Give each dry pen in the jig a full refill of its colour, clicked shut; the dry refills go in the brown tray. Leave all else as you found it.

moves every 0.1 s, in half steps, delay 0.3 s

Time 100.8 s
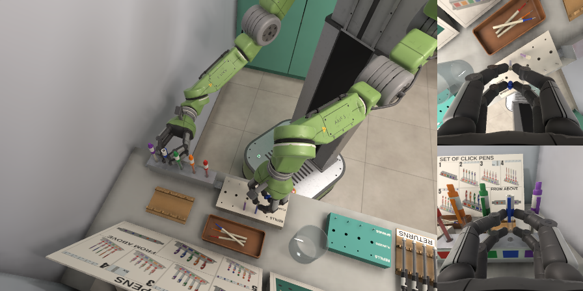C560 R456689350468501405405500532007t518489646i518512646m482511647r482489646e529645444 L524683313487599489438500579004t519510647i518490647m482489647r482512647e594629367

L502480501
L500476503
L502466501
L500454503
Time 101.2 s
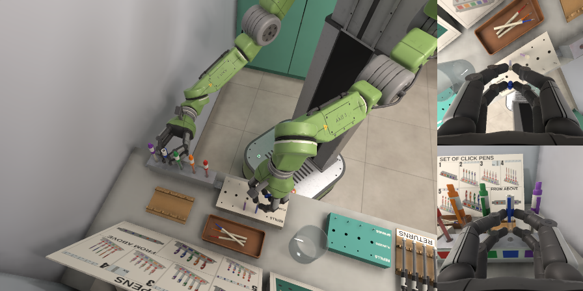C560 R456689350468501405405500532007t518489646i518512646m482511647r482489646e529645444 L524681313487599489438500579004t519510647i518490647m482489647r482512647e594628367

L500430510500504500500
L493414520500510500500e486480495
L470418530500516500500e471484488
L441434538501520498500
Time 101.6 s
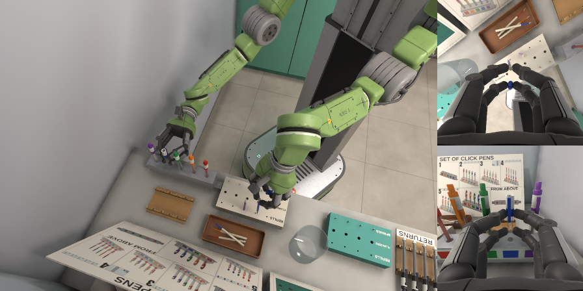C560 R456689350468501405405500532007t518489646i518512646m482511647r482489646e529645444 L524673314487599489438500578004t519510647i518490647m482489647r482512647e593625366

Rm501480491r501518492 L413452542501518498500
L397470543501516498500
L391474545502516501500
L391476545500516503500
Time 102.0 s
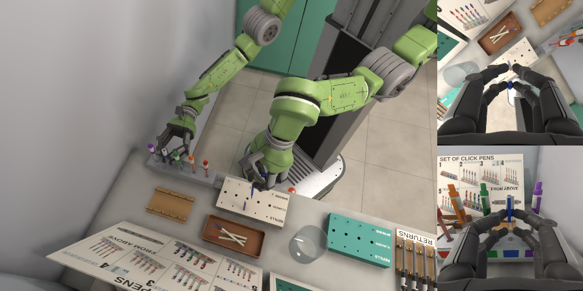C560 R456689350468501405405500532007t519489646i518512646m482511647r482489646e529646444 L518657320485598490447500585004t519510647i518490647m482489647r482512647e588620365

L391474545500516503500
L391474545500516503500
L392476544500516503500
L396480545500516503500
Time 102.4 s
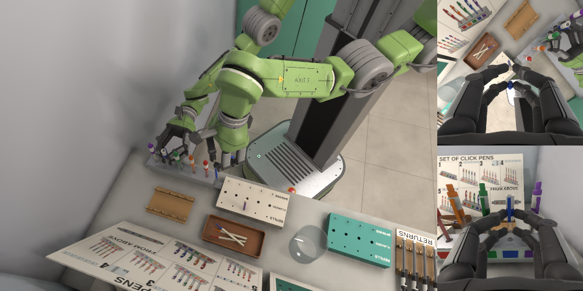C560 R456689350468501405405500532007t519489646i518512646m482511647r482489646e530646444 L494651329486599493458500591004t519510647i518490647m482489647r482512647e571613362

L414492551500518503500
L437504553499518504500e452490517
Re495498496 L461512545499514504500e472506517
L479512534500510503500
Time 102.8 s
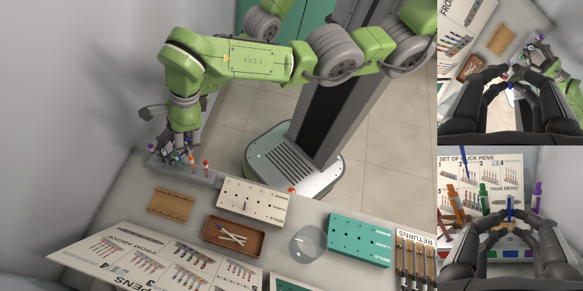C560 R456689350468501405405500532007t519489646i518512646m482511647r482489646e530646444 L470646339485599495469500595004t519510647i518490647m482489647r482512647e552603362

L492506517
L502504504499502502500
L503500500
hold
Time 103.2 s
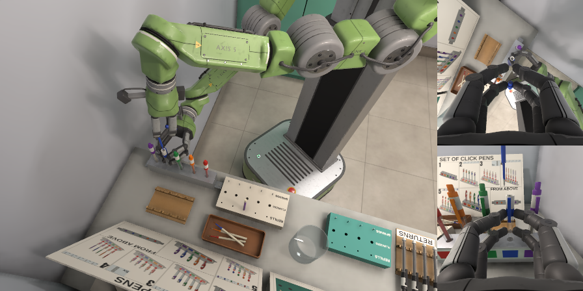C560 R456689350468501405405500532007t519489646i518512646m482511646r482489646e530646444 L460648349484599497479500598004t519510647i518490647m482489647r482512647e545601366

L503498500502500501500
L503500500503500502500
L503504500503500502500
L504510501505500504500
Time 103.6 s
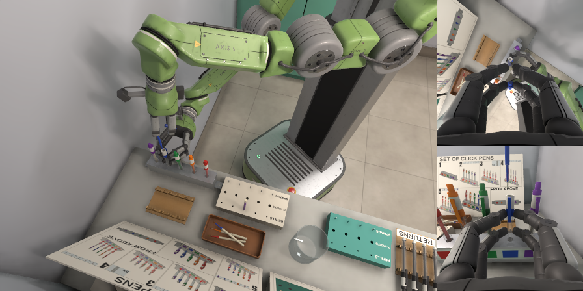C560 R456689350468501405405500532007t519489646i518512646m482511646r482489646e529646444 L460648350484599496480500598004t519510647i518490647m482489647r482512647e545601366

L504516501505500504500
L503522500503500502500
L503528500
L503526500502500501500
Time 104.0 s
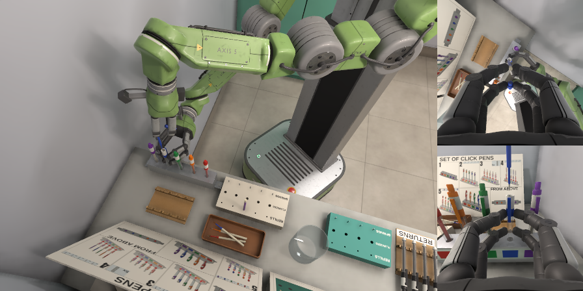C560 R455689350468501405405500532007t519489646i518512646m482511646r482489646e529646444 L460650350482598499480497598004t519510647i518490647m482489647r482512647e546603365

L503518500
Ri501476487m501481491r501519491
hold
hold
